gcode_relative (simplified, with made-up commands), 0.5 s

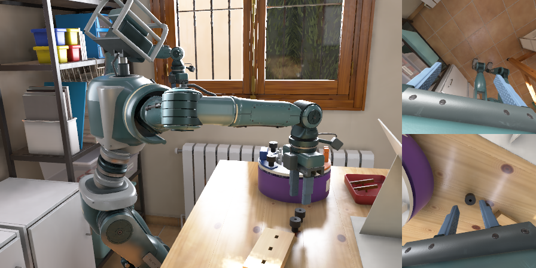R 284 -587 72, -2 0 -100, -17 -99 1, 42. L 384 324 186, 0 0 -100, 0 -100 0, 110. Base. Camera -310 -1176 465, 46 85 -27, 88 -48 -3

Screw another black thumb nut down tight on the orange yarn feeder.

T1 G91 G1 X-0.4 Y-3.0 Z-14.9 A0.1 B0.1 C1.2 S42.3
